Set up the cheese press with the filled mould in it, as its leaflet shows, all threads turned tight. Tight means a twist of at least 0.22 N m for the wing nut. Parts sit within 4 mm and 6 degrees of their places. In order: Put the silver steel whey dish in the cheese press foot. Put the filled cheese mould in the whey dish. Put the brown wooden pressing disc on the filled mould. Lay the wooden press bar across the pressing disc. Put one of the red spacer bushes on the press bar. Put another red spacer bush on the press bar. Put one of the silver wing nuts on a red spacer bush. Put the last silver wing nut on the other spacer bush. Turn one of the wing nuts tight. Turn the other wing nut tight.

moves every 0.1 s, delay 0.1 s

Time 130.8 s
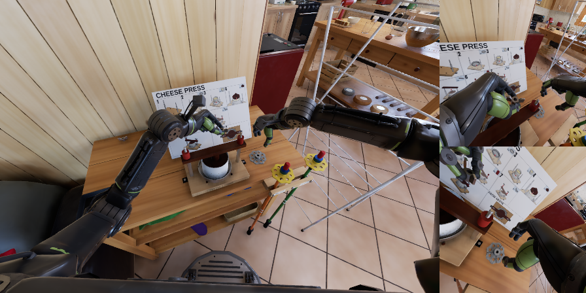C549 R540613357500600500467500594047t515516624i524578625m507578626r490540566l479539560e609556288 L504598352570571507509500400004t516467624i515439626m507456565r490458557l478459552e426612286 E502549

L512495497
L503498498
hold
hold
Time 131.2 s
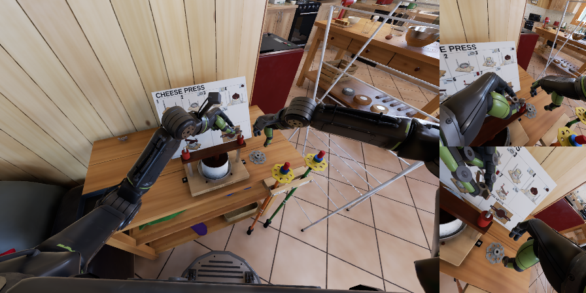C549 R540613357500600500467500594047t515516624i524578625m507578626r490540566l479539560e609556288 L509597351571571506508500400004t516467624i515439626m507456565r490458557l478459552e429612287 E502549

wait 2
L498499499
L498500500
hold
L499499499
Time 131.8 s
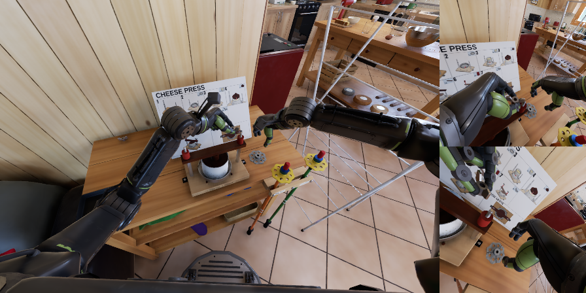C549 R540613357500600500467500594047t515516624i524578625m507578626r490540566l479539560e609556288 L509598351571571506508500400004t516467624i515439626m507456565r490458557l478459552e429612287 E502549

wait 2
L503499499500500499500
L508500499500500498500
L514501499500500497500
L516501499499500497500e506498503
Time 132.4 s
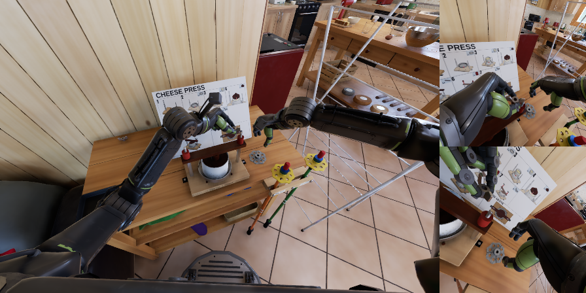C549 R540613357500600500467500594047t515516624i524578625m507578626r490540566l479539560e609556288 L511598351572569506508500400004t516467624i515439626m507456565r490458557l478459552e432612287 E502549

L513502500e500495505
L507502501500500499500e498496504
L503503501e499499501
L501503501e499500500
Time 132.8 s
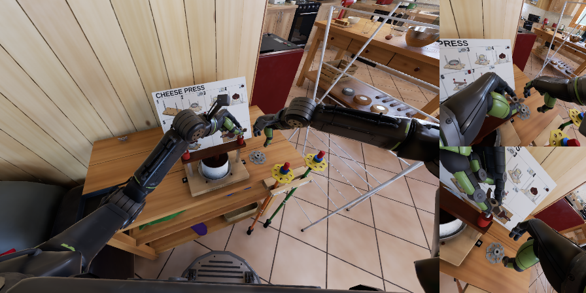C549 R540614357500600500467500594047t515516624i524578625m507578626r490540566l479539560e608556288 L516599352574568505508499400004t516467624i515439626m507456565r490458557l478459552e431611288 E502549

L500504500
L499505499
L499504499
L499502499
